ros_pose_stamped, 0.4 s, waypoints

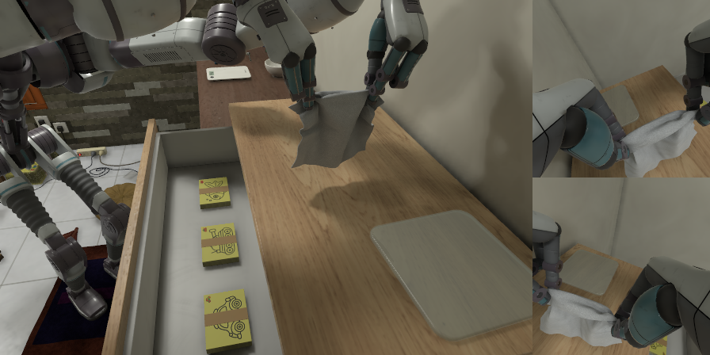R 891 159 1143, 18 26 -95, 76 -65 -3, 0, tips 21 47 154, 25 64 155, 9 56 79. L 981 259 1142, -15 -13 -98, -75 66 3, 0, tips 20 -48 153, 25 -65 155, 9 -56 79. Camera 1126 -306 1377, -44 65 -62, 83 56 1
right_pose: {position: {x: 0.8914, y: 0.1595, z: 1.1429}, orientation: {x: -0.898, y: -0.410, z: -0.139, w: 0.082}}
right_gripper: {position: 0.0000}
right_thumb: {thumb_x: 0.0212, thumb_y: 0.0466, thumb_z: 0.1538}
right_index: {index_x: 0.0251, index_y: 0.0645, index_z: 0.1551}
right_middle: {middle_x: 0.0087, middle_y: 0.0562, middle_z: 0.0789}
left_pose: {position: {x: 0.9815, y: 0.2589, z: 1.1420}, orientation: {x: 0.414, y: -0.905, z: 0.026, w: 0.094}}
left_gripper: {position: 0.0000}
left_thumb: {thumb_x: 0.0196, thumb_y: -0.0484, thumb_z: 0.1534}
left_index: {index_x: 0.0251, index_y: -0.0655, index_z: 0.1554}
left_middle: {middle_x: 0.0089, middle_y: -0.0559, middle_z: 0.0787}

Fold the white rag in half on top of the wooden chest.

right_pose: {position: {x: 0.8881, y: 0.1613, z: 1.1169}, orientation: {x: -0.901, y: -0.414, z: -0.111, w: 0.073}}
right_gripper: {position: 0.0005}
right_thumb: {thumb_x: 0.0263, thumb_y: 0.0862, thumb_z: 0.1352}
right_index: {index_x: 0.0329, index_y: 0.0264, index_z: 0.1343}
right_middle: {middle_x: 0.0087, middle_y: 0.0563, middle_z: 0.0790}
left_pose: {position: {x: 0.9826, y: 0.2651, z: 1.1162}, orientation: {x: 0.413, y: -0.907, z: 0.019, w: 0.083}}
left_gripper: {position: 0.0005}
left_thumb: {thumb_x: 0.0265, thumb_y: -0.0864, thumb_z: 0.1350}
left_index: {index_x: 0.0329, index_y: -0.0257, index_z: 0.1346}
left_middle: {middle_x: 0.0089, middle_y: -0.0560, middle_z: 0.0786}
